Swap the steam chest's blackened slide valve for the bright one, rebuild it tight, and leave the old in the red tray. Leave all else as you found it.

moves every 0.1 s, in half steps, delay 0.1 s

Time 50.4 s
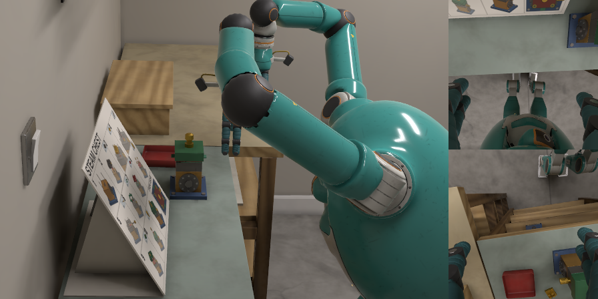C522 R529647717499600500496500400126t500425646i512574647m488574647e584606765 L509642631500600500503500600126t500575645i512426647m488426647e514598558

hold
L503500486
L506500464
L510500435
L515500410
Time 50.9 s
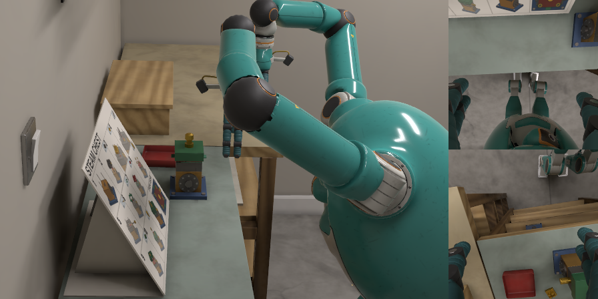C522 R529647718499600500496500400126t500425646i512574647m488574647e584606765 L510642626500600500503500600126t500575645i512426647m488426647e515598555

L517500398e543518405
L517500393e554520404
L518500391e560526405
L516500390e565532410
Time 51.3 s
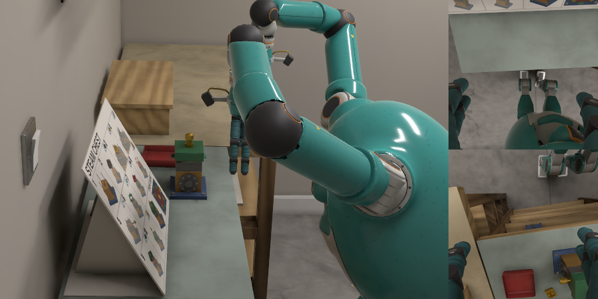C522 R529648717499600500496500400126t500425646i512574647m488574647e584606765 L514642603499600501503499600126t500575645i512426647m488426647e524602535

L517500393e572532418
L517500393
L517500393
L515500397
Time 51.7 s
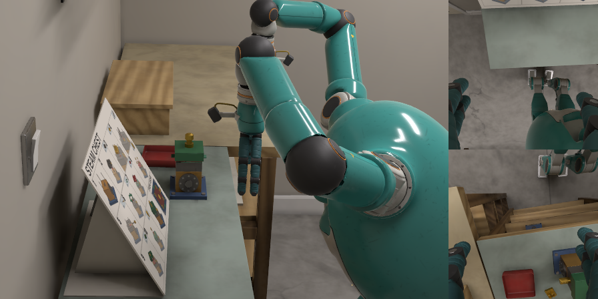C522 R529647717499600500496500400126t500425646i512574647m488574647e584606765 L518642579499600501503500600126t500575645i512426647m488426647e540610516

L513500414500500500500
L510500439
L506500464
hold
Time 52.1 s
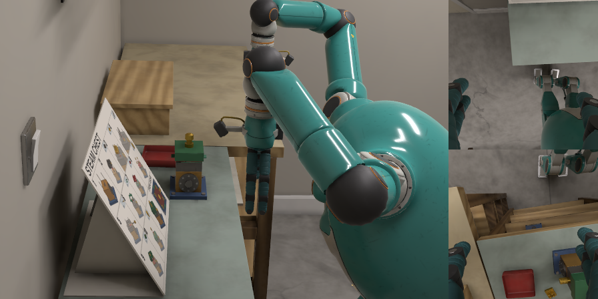C522 R529647717499600500496500400126t500425646i512574647m488574647e584606765 L521642562500600501503499600126t500575645i512426647m488426647e555617506

hold
hold
hold
hold
R500500500500502500500
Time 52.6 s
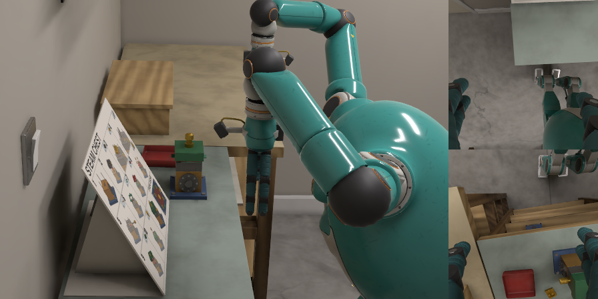C522 R529647717499600500496500400126t500425646i512574647m488574647e584606765 L521642562500600500503500600126t500575645i512426647m488426647e556618506

R497500501497506501500
R495500502495512502500e496512507
R490500501493518501500e492518511
R487500502491524500500e489520512
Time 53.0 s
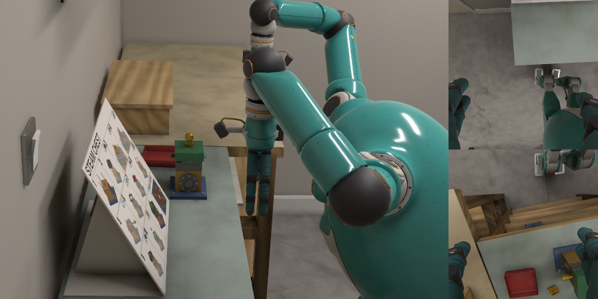C522 R528647718498600497490497401126t500425646i512574647m488574647e584607766 L521642562500600500503500600126t500575645i512426647m488426647e556618506

R485500503489530499500e488524514
R483502502489534499500e485526515
R479502500488538498500e480530516
R475502496486542497500e474532515
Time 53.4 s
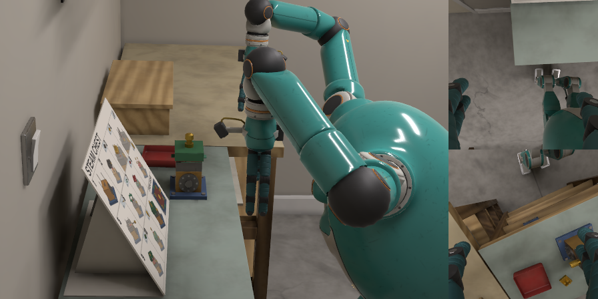C522 R525648718498599489466489406126t500425646i512574647m488574647e581612769 L521642562500600500503500600126t500575645i512426647m488426647e556618506

R472504494485546494500e467534514 L500500500
R469504490484548491500e462534511
R468502487484550487500e457532508
R467504482485550485500e451530503
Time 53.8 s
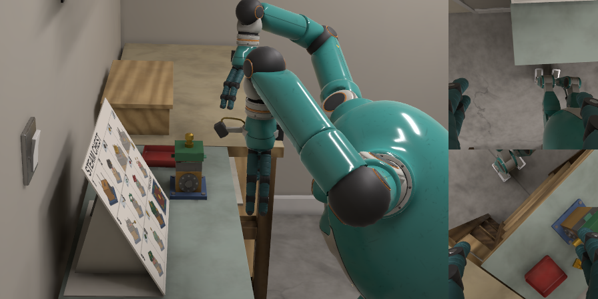C522 R518648716497598478436482426126t500425646i512574647m488574647e574619772 L521642562500600500503500600126t500575645i512426647m488426647e556618506

R463504476489552483500e445526500
R462502470492552482500e440518493
R462500466495552479500e437510486
R464500462498552478500e437506482
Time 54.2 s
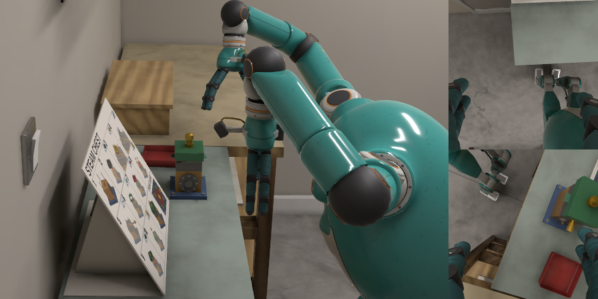C522 R510648710501596470410488458126t500425646i512574647m488574647e562625772 L521642562500600500503500600126t500575645i512426647m488426647e556618506

R464498458502552480500e437500477
R467496455504550480500e440490472
R468494453508550481500e442486469
R471494452511550483500e445478463
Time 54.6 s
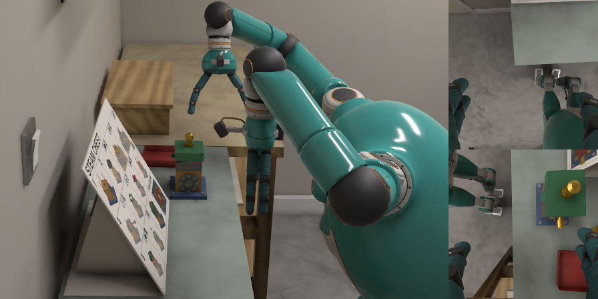C522 R503648701505596471400504495126t500425646i512574647m488574647e548625767 L521642562500600500503500600126t500575645i512426647m488426647e556618506

R476492453513550484500e450474462
R478490456516548488500e454472459
R479490459516546491500e461466458
R483488461517546493500e468462458
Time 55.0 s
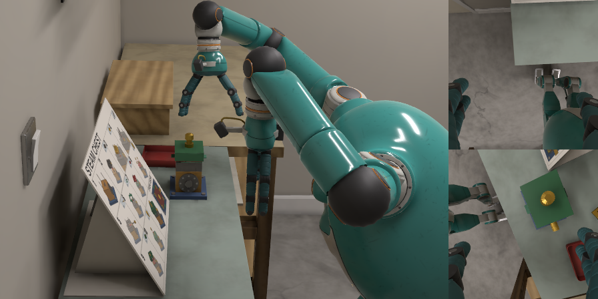C522 R497646691507598479406513532126t500425646i512574647m488574647e537620758 L521642562500600500503500600126t500575645i512426647m488426647e556618506

R485488465517542498500e475462459
R487490470516538500500e480466462
R489488474515536501500e485466465
R489488478514534503500e487468466
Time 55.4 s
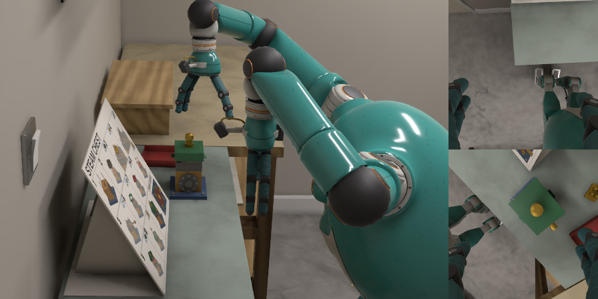C522 R494643684504599490422509561126t500425646i512574647m488574647e531612749 L521642562500600500503500600126t500575645i512426647m488426647e556618506

R492490482512528504500e492472473
R493492487510522503500e496476478
R496492491508516502500
R497496494505512503500
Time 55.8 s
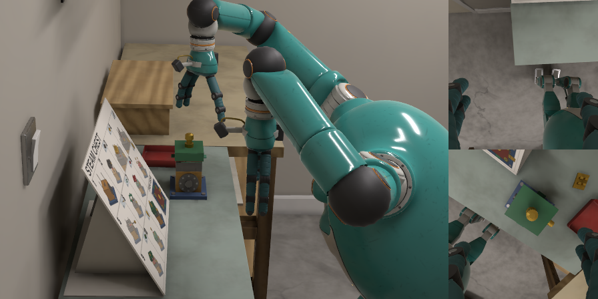C522 R492641681501600498435502576126t500425646i512574647m488574647e529605743 L521642562500600500503500600126t500575645i512426647m488426647e556618506

R499498497
R501500498500502500500
hold
hold
R497502501t500501500i500499500m500499500
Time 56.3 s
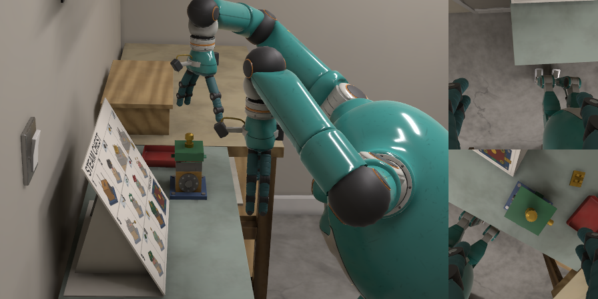C522 R492641680500600500439500579126t500425646i512574647m488574647e528604741 L521642562500600500503500600126t500575645i512426647m488426647e556618506

R491514500t500509500i500491500m500491500
R482526499t500512500i500488500m500488500
R476534498t500511500i500489500m500489500
R476536498t500508499i500490499m500490499
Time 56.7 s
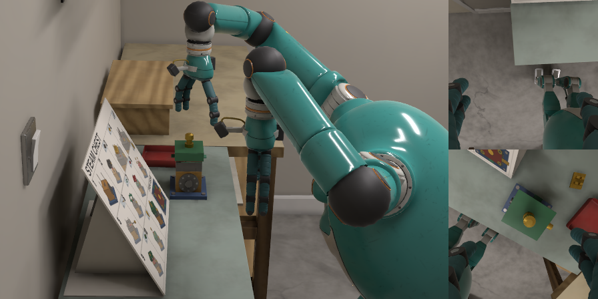C522 R489645680500600500439500579111t500435646i512563647m488563647e527606741 L521642562500600500503500600126t500575645i512426647m488426647e556618506

R479538500t500506500i500489500m500489500
R484538500t500506500i500489500m500489500
R493534501t500506500i500488500m500488500
R498526499t500507500i500489500m500489500
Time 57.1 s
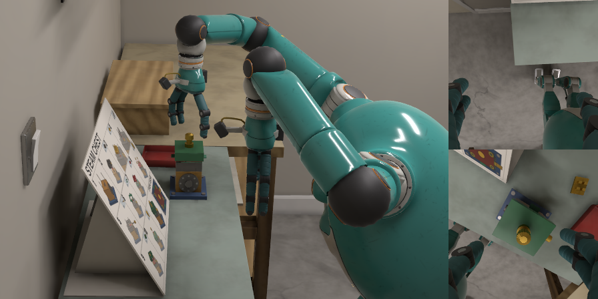C522 R485653679500600500439500579090t500443646i512551647m488551647e525609741 L521642562500600500503500600126t500575645i512426647m488426647e556618506

R500522500t500508500i500489500m500489500e503500504
R500518500t500509500i500488500m500488500
R502510501t500509500i500488500m500488500
Rt500509500i500488500m500488500
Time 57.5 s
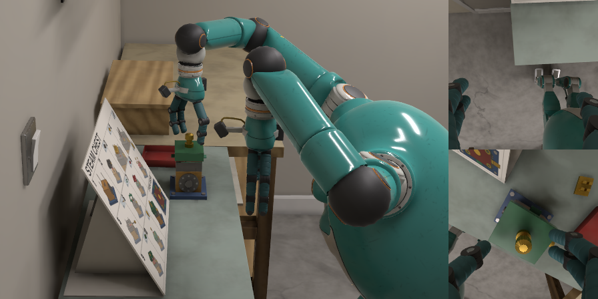C522 R485657679500600500439500579067t500453646i512537647m488537647e525610741 L521642562500600500503500600126t500575645i512426647m488426647e556618506

Rt500509500i500488500m500488500
Rt500511500i500494500m500494500
Rt500512500i500495500m500495500
Rt500512500
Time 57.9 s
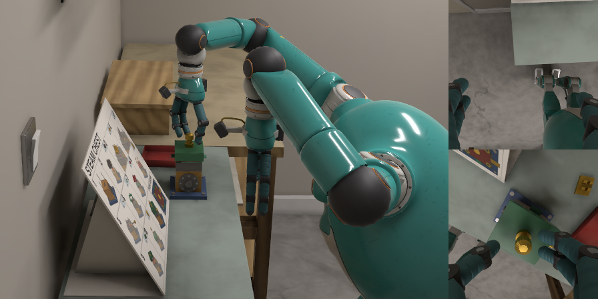C522 R485657679500600500439500579044t500464646i512526647m488526647e525610742 L521642562500600500503500600126t500575645i512426647m488426647e556618506

Rt500506498i500493498m500493498
Rt500503500i500499500m500499500
Rt500507498i500495499m500495499
Rt500517495i500490497m500490497
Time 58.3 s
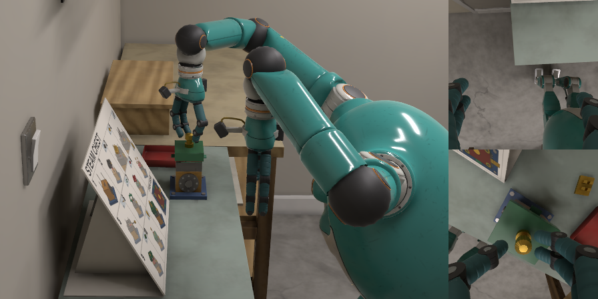C522 R485657679500600500439500579031t500473645i512522646m488522646e525610742 L521642562500600500503500600126t500575645i512426647m488426647e556618506

Rt500501500i500502500m500502500
Rt500496502
Rt500492503
Rt500497501
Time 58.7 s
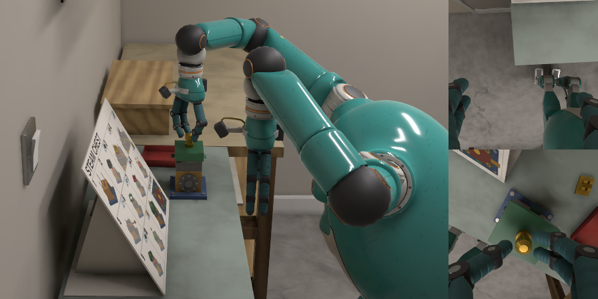C522 R485657679500600500439500579027t500477645i512521646m488521646e525610742 L521642562500600500503500600126t500575645i512426647m488426647e556618506

R493500496
R481500494
R471500498
R470500513
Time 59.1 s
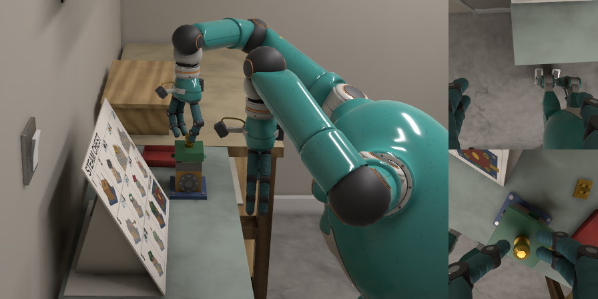C522 R482657679500600500439500579030t500475645i512523646m488523646e524610740 L521642562500600500503500600126t500575645i512426647m488426647e556618506

R485500524
R506500526
R524502527
R536502531t500505499
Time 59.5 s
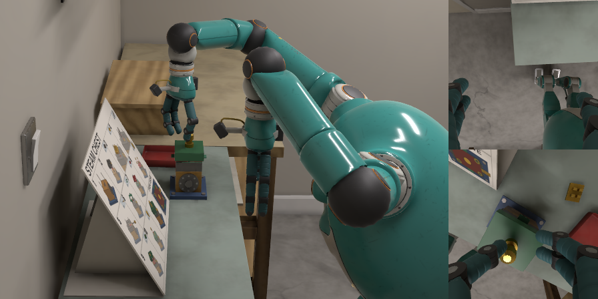C522 R480657682499600499439501579036t500470646i512523646m488523646e524611741 L520642561500600500503500600126t500575645i512426647m488426647e556618506

R548502521 L503498504
R560502482t500513498
R553500453t500507499
R516500458t500501500
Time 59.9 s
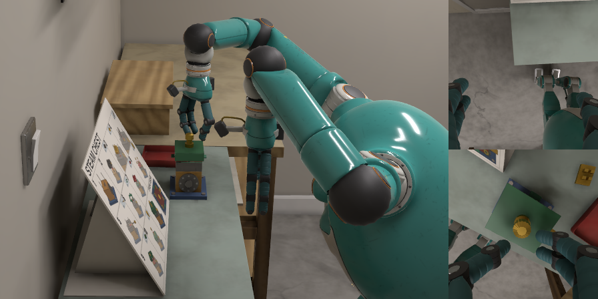C522 R491658682500600500439500579029t500477645i512523646m488523646e528611746 L521642562500600500503500600126t500575645i512426647m488426647e556618506

R486500472t500498500
R474502472i500491499
R462502486i500487498e485498478
R439500519i500485498e494504494
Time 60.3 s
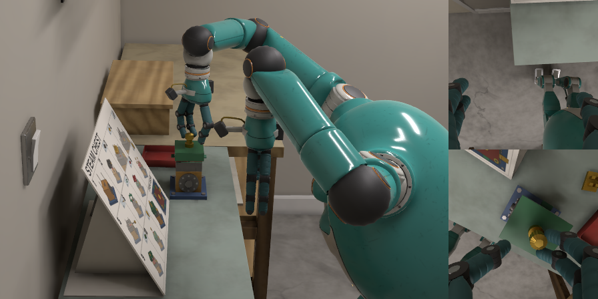C522 R488658677501600501439500580035t500476645i512532648m488524646e524610741 L520642562500600500503500600126t500575645i512426647m488426647e556618506

R440500540499498502500
R479502539i500499500m500499500
R516500529i500503500
R531502531
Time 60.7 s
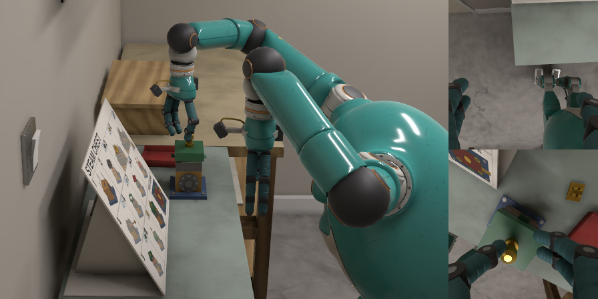C522 R480657682500600499439500579035t500469646i512520646m488524646e524611741 L520642561500600500503500600126t500575645i512426647m488426647e556618506

R544502519t500509498
R559502484t500512498
R553500456
R518500458t500501500
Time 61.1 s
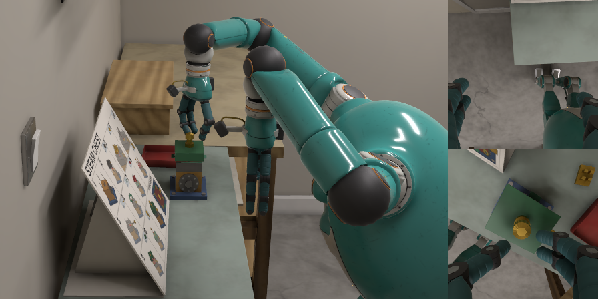C522 R491658682500600500439500579030t500477645i512523646m488524646e528611745 L521642562500600500503500600126t500575645i512426647m488426647e556618506

R487500470t500498501i500498500
R473500474i500491499
R461502488i500486498
R438502521i500484498e490506493
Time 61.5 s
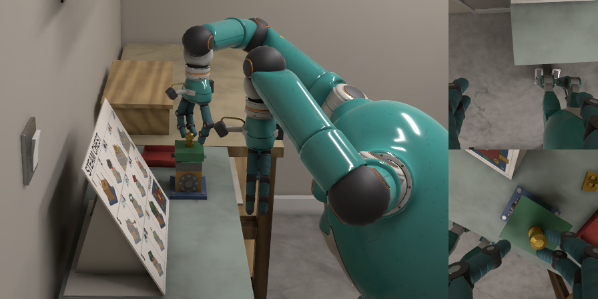C522 R488657677500600501439499579035t500476646i512532648m488524647e524610741 L520642562500600500503500600126t500575645i512426647m488426647e556618506

R440502540e500506504
R482502538i500499500
R516500529i500503501
R531502531t500505499i500504501
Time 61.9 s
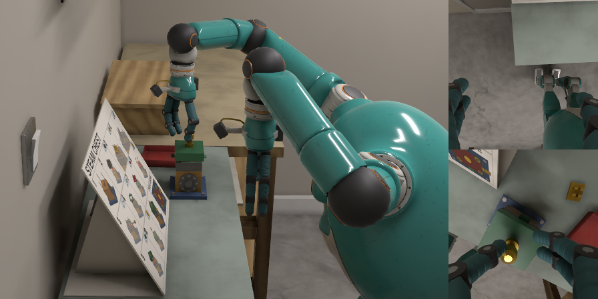C522 R480657682500600499439500579035t500469647i512520646m488524647e524611741 L520642561500600500503500600126t500575645i512426647m488426647e557618506

R544502519t500510498
R559502484t500512497
R552500455t500507498
R517498457t500501500
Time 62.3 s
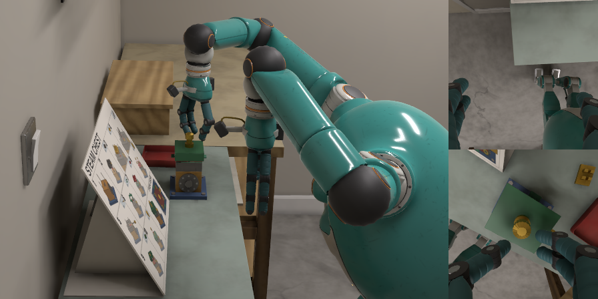C522 R491658682500600500439500579029t500477645i512523647m488524647e528611746 L521642562500600500503500600126t500575645i512426647m488426647e556618506

R487500470t500498501
R473502474i500490498
R461502488i500486497
R438502521t500499500i500484496e490506493
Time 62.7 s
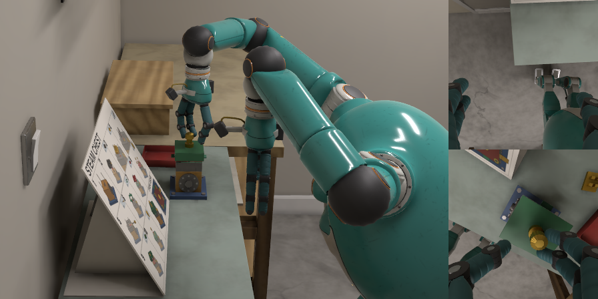C522 R488657677500600501439499579035t500476645i512532648m488524647e524610741 L520642562500600500503500600126t500575645i512426647m488426647e556618506

R440500540
R479502539i500499500
R516500529i500503502
R533502532t500505499i500504502
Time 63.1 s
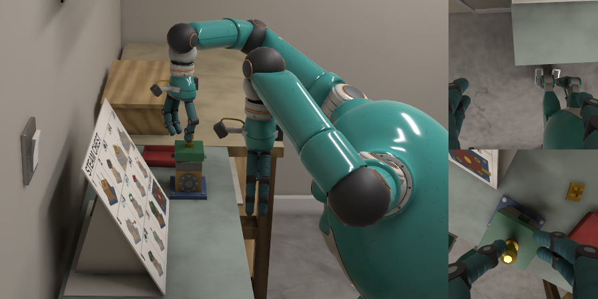C522 R480657682500600499439500579035t500470646i512520645m488524647e524611741 L520642561500600500503500600126t500575645i512426647m488426647e557618506

R544502519t500509499
R559502484t500512498
R553500456
R517500459t500501500
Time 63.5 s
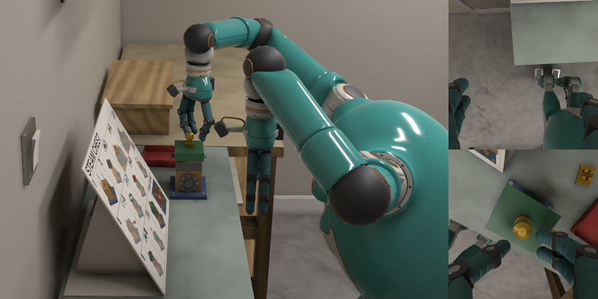C522 R491658682500600500439500579029t500477645i512523647m488524647e528611745 L521642562500600500503500600126t500575645i512426647m488426647e556618506

R487500470t500498500i500498499
R472502471i500491498
R459502487i500486497
R438500521i500484497e492506493
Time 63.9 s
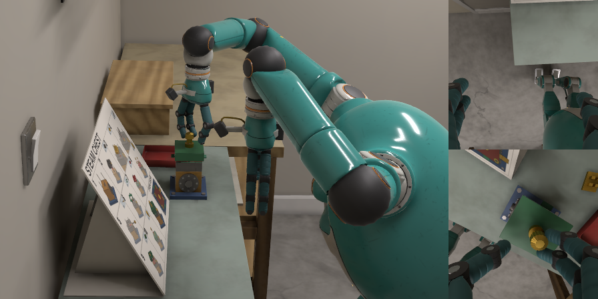C522 R488658676500600501439499580035t500476645i512532648m488525647e524610741 L520642562500600500503500600126t500575645i512426647m488426647e556618506

R440500540e502506505
R482502538i500499500
R516500529i500503501
R531502531i500504501
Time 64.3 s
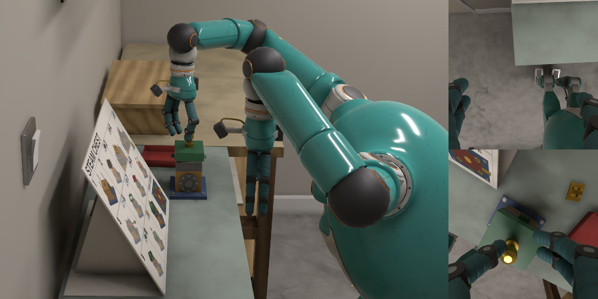C522 R480657682500600499439500579035t500470646i512520646m488524647e524611741 L520642561500600500503500600126t500575645i512426647m488426647e556618506

R535502524t500509499
R531502497t500512498
R516500470t500510498
R494500469t500502500
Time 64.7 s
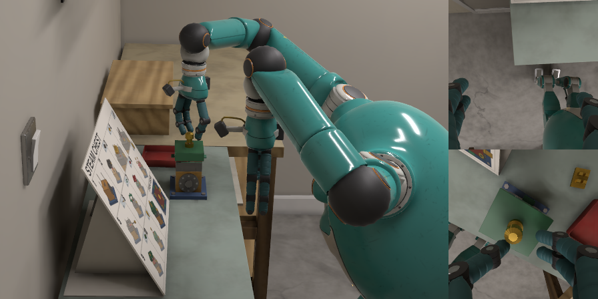C522 R487657683500600500439500579030t500476645i512523646m488524647e527611745 L521642562500600500503500600126t500575645i512426647m488426647e556618506

R483500482t500498500
R488502493t500497501
hold
hold
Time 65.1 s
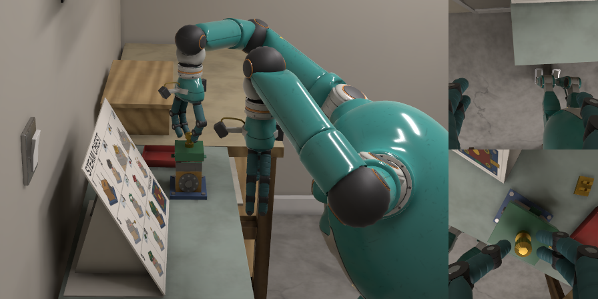C522 R485658679500600500439500579030t500476645i512523646m488524647e524611741 L521642562500600500503500600126t500575645i512426647m488426647e556618506

hold
R521496511
R542494518
R543496505
R529498484
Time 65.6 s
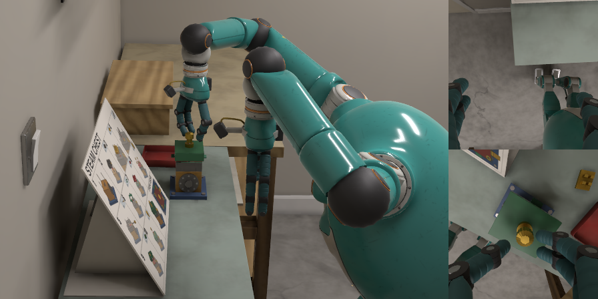C522 R489657681500600500439500579031t500476646i512523646m488524647e527611745 L520642562500600500503500600126t500575645i512426647m488426647e556618506

R504500475
R485500474e485492478
R474500472i500493499e482494474
R466502475i500488498e481498476
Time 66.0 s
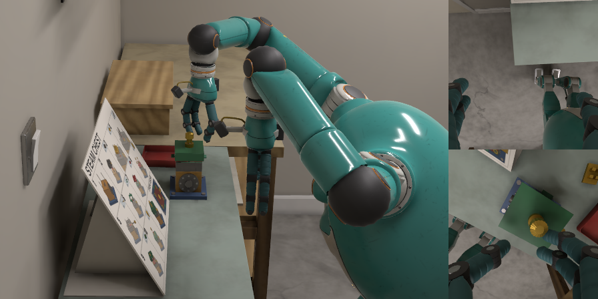C522 R492657679500600501440499580036t500476646i512533648m488524647e526609743 L521642562500600500503500600126t500575645i512426647m488426647e556618506

R447502505i500484498
R433500536i500485497
R461504543i500496499
R503500531i500502500
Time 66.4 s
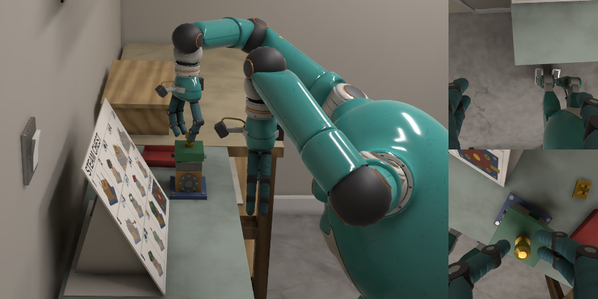C522 R481657680500600500439500579030t500475646i512520646m488524647e523611740 L521642561500600500503500600126t500575645i512426647m488426647e557618506

R528500529t500504499i500504501
R539502528t500508498i500504501
R553502499t500512498
R560500460t500511498
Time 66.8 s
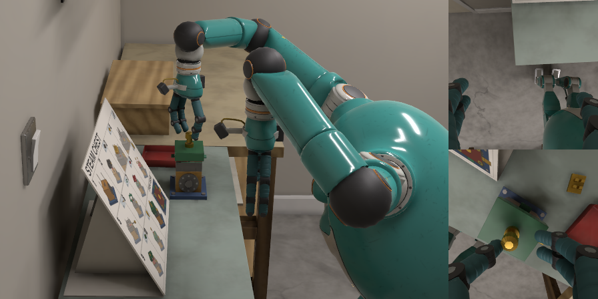C522 R485657685500600500439500579037t500469647i512522646m488524647e527611745 L521642561500600500503500600126t500575645i512426647m488426647e557618506

R534500455t500502499
R497500469t500498500e487490477
R476500473i500493499
R467502477i500488498
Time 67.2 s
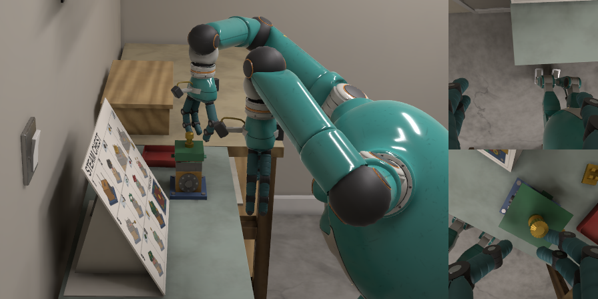C522 R492657679500600501440499580034t500477645i512533648m488524647e526609743 L521642562500600500503500600126t500575645i512426647m488426647e556618506

R447502505i500484497
R433500536i500486497
R462502541i500496500
R505502532i500502501
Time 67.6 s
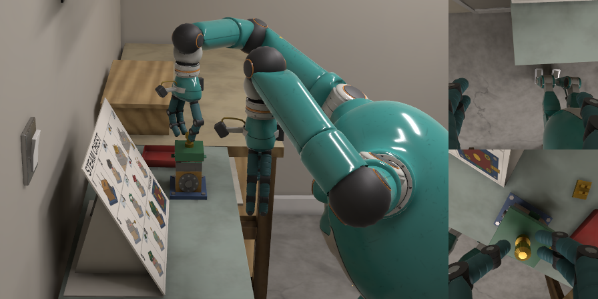C522 R481657680500600500439500579029t500476645i512521646m488524647e523611740 L521642561500600500503500600126t500575645i512426647m488426647e556618506

R527500530i500504501
R534502530t500507499
R533502506t500512498
R526502478t500512498
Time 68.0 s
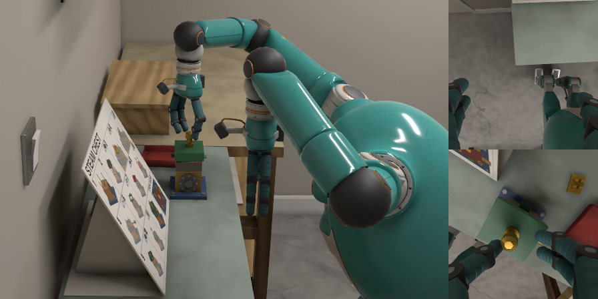C522 R485656685500600500439500579038t500468646i512523646m488524647e527612745 L521642561500600500503500600126t500575645i512426647m488426647e556618506

R504500468t500504499
R484500475t500499500
R483500489t500497501
Re500494496
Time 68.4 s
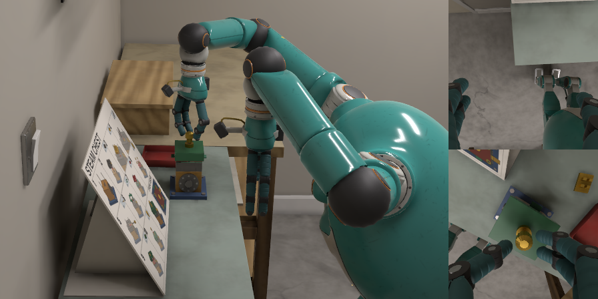C522 R486657680500600500439500579028t500478645i512523646m488524647e525611742 L521642561500600500503500600126t500575645i512426647m488426647e556618506

hold
hold
R501500498t500504500i500496500m500496500
R502500496t500505500i500495500m500495500
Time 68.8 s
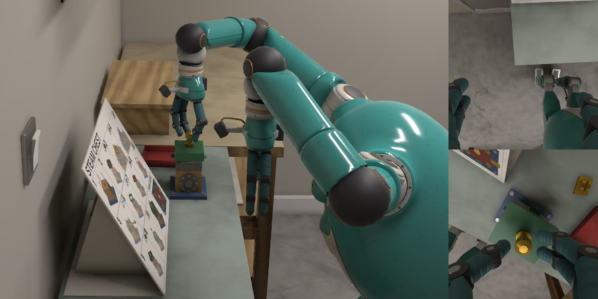C522 R485657679500600500439500579031t500476646i512523646m488524647e525610741 L521642562500600500503500600126t500575645i512426647m488426647e556618506

Rt500505500m500495500
Rt500505500i500495500m500495500
Rt500505500i500495500m500495500
Rt500505500i500495500m500495500
